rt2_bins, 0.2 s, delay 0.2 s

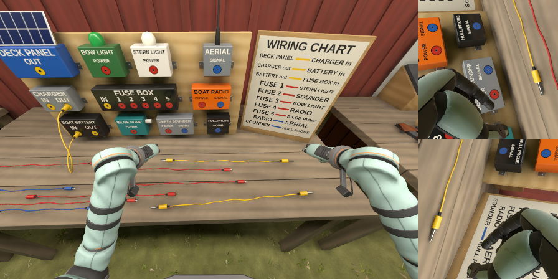R 496 -372 154, 50 -50 -71, 71 71 0, 14, tips 13 21 104, 13 58 106, 5 36 62. L 497 222 154, 50 50 -71, -71 71 0, 14, tips 13 -21 104, 13 -58 105, 5 -36 62. Base. Head 0 36. Camera 146 2 564, 72 0 -69, 0 -100 0

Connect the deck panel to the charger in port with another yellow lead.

0 128 127 128 128 128 128 210 128 128 128 128 128 128 128 128 128 128 127 128 128 128 128 211 128 128 128 128 128 128 128 128 128 128 128 128 128 128
